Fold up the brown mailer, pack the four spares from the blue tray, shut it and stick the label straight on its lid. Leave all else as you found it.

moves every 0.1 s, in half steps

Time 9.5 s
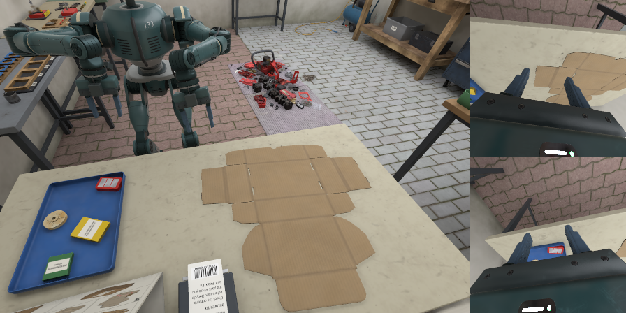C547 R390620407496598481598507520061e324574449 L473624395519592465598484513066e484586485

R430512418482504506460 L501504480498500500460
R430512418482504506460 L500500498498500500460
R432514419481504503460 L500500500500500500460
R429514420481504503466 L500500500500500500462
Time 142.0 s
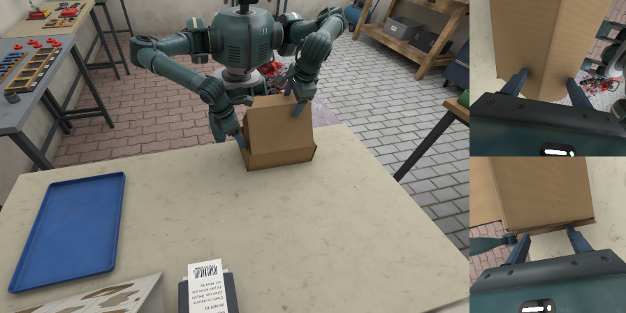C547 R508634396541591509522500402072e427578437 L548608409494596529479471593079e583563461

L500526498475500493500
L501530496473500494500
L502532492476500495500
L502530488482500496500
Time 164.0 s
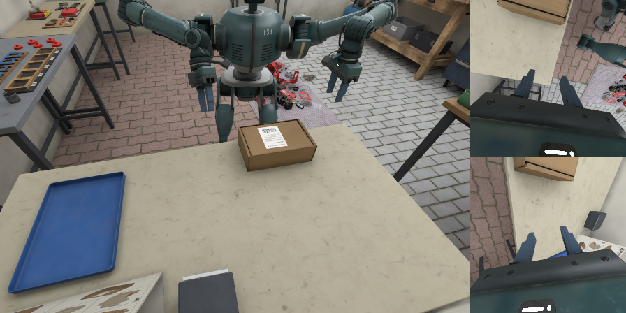C547 R479611404512582444549446432050e411558478 L590610425500600500479500598050e636559484

hold
R500500502
hold
hold
hold
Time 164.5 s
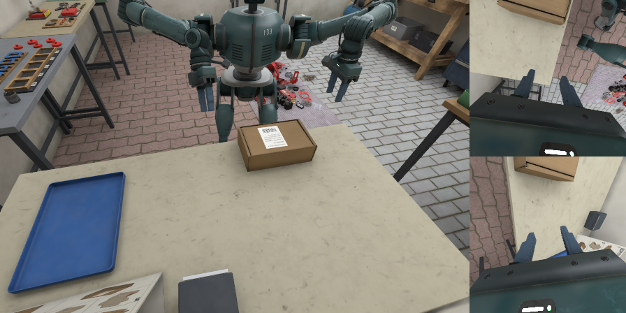C547 R479611405512582444550446432050e411558478 L589610425500600500479500598050e636559484

hold
hold
hold
hold
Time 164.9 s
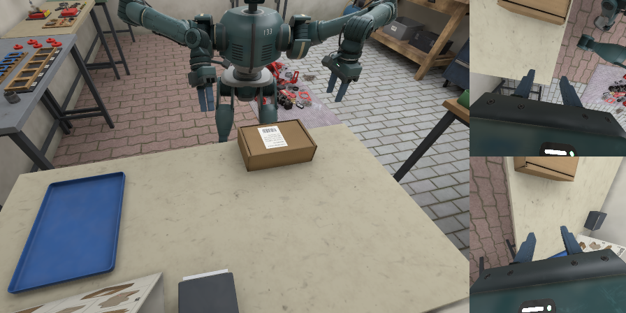C547 R479611405512582444550446432050e411558478 L589610425500600500479500598050e636559484

hold
hold
hold
hold
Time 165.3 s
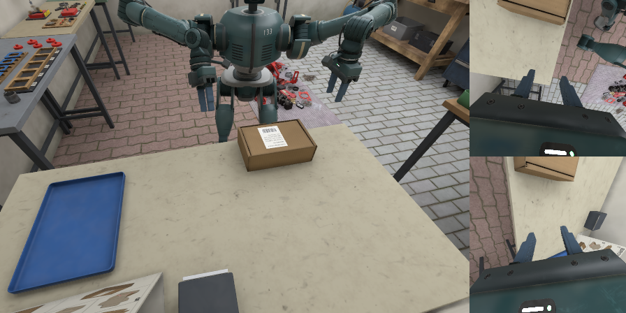C547 R479611405512582444549446432050e411558478 L589610425500600500479500598050e636559484

done
